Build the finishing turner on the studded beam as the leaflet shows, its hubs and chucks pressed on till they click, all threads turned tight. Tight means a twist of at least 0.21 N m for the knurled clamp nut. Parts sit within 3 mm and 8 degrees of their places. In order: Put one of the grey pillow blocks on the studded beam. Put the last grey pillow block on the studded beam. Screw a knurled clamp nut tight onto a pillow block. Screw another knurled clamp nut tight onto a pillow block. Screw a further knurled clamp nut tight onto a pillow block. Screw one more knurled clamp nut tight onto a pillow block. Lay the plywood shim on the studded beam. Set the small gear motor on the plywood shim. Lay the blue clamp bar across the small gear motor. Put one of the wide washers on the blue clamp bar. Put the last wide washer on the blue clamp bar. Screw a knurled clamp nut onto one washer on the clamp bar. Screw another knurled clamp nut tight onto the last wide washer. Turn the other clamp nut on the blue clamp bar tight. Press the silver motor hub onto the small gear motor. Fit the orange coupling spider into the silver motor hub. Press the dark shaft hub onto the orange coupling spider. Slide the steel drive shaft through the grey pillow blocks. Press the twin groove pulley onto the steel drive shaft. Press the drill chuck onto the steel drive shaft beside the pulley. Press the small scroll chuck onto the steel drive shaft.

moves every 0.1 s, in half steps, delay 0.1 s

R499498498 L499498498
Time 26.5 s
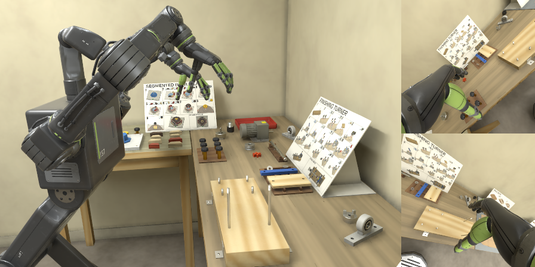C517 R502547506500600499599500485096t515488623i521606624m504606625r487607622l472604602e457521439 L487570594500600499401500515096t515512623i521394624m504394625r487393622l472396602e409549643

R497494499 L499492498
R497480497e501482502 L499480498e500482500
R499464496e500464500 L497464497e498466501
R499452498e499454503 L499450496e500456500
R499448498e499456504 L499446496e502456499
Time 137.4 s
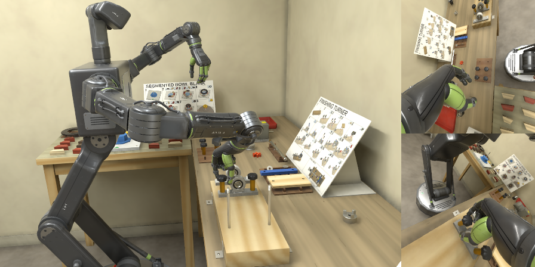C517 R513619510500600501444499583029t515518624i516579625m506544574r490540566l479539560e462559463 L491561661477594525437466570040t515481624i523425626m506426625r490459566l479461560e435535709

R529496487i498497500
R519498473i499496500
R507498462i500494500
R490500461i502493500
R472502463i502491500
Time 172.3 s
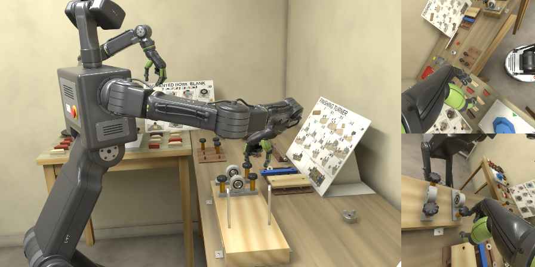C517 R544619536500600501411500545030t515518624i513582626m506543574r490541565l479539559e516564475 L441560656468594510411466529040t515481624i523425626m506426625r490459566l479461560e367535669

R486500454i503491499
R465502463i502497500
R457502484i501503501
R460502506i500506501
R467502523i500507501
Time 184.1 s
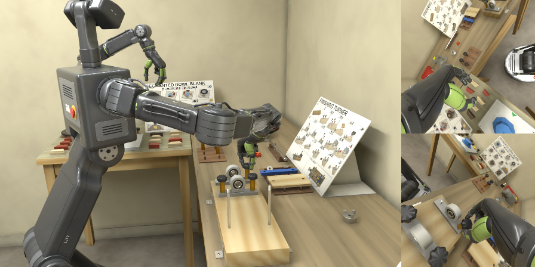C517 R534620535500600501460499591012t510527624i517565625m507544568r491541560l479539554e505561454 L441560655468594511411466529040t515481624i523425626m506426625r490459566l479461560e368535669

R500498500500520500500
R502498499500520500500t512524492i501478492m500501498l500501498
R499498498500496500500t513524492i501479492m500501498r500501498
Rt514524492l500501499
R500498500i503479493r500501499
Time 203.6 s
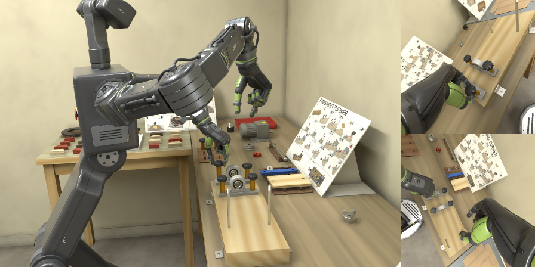C517 R528561492473594481577533555026t515518624i515575626m507544574r490540566l478539560e489532424 L509616533498600501410498544014t515473624i515434625m506455563r490457556l478458551e477560620

L498508501
L496508501
L496508501
L496508501
L498504501
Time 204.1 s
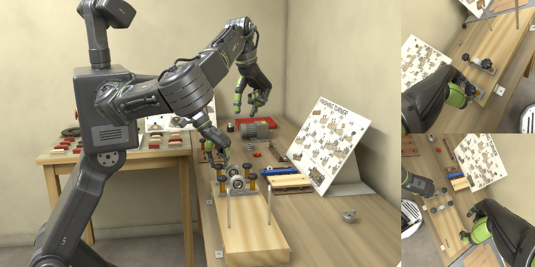C517 R528561492473594481577533555026t515518624i515575626m507544574r490540566l478539560e489532424 L509619533498600501410498544014t515473624i515433625m506455563r490457556l478458551e477562620

Lt500489497
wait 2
L493498504499500498500t500495499i501506499
L488494508t500500501i500499500
L484494509t500502500i500498500
L482496508t500506500i500498499
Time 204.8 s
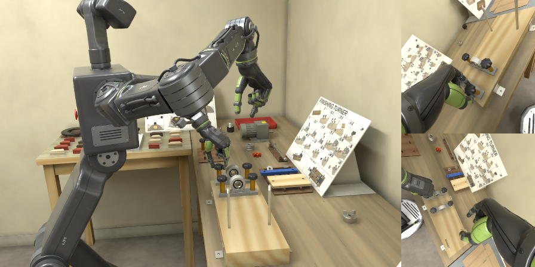C517 R528561492473594481577533555026t515518624i515575626m507544574r490540566l478539560e489532424 L508619533499600500410499544015t515472624i514430626m506455563r490457556l478458551e476562620

L476498497t500509500i500497499m500501503r500501502l500501501
L469498489i501499499m500500506r500503503l501502505
L462498493i502503499m500500506r500502506l501501504
L461498504i502506500m500500506r500501504l501502504e499498503
L466498519i501509500m500501505l501501504e493496517
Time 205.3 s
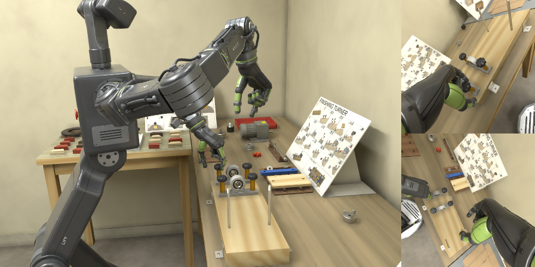C517 R528561492473594481577533555026t515518624i515575626m507544574r490540566l478539560e489532424 L502619532499600500410499544030t515482625i515418625m506456569r490460560l478460555e476563620

L475498533500498500500i500510500m500501504r500500502l500500504e486500529
L494500542i499509499r500500502e484496535
L513500542500498500500r500500502
L528498529r500500502l501500501
L537498511i498496501r500500502
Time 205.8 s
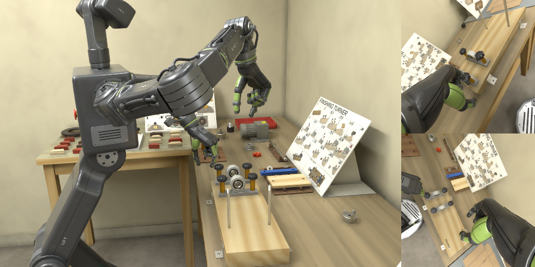C517 R527561492473594480577533555026t515518624i515575626m507544574r490540566l478539560e489532425 L499619539500600500410500544023t515482625i516431624m506457574r490460564l478461559e473562627

L534498494i499494501r500500502
L527500479i499490501
L515500466i499489501
L499498458i500489501
L482498462
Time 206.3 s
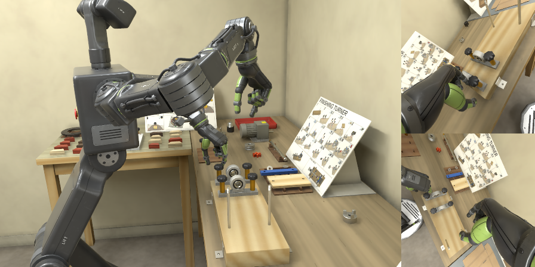C517 R528561493473594480577533555026t515518624i515575626m507544574r490540566l478539560e489532424 L507619538500600500410499543026t515482625i514426625m506457574r490460566l479461560e474562624

L469496474
L463496491i501501500e504498492
L463498508i501503500
L469500522i501504500
L477500532i500507500
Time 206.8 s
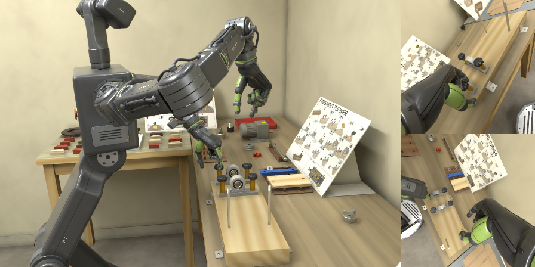C517 R528561492473594481577533555026t515518624i515575626m507544574r490540566l478539560e489532424 L500619533500600500410500544030t515482625i516417626m506457574r490460566l479461560e476563622

L496500539i499508500
L513500542i498507500
L529500533
L538500515i498497500
L538500494i498494500
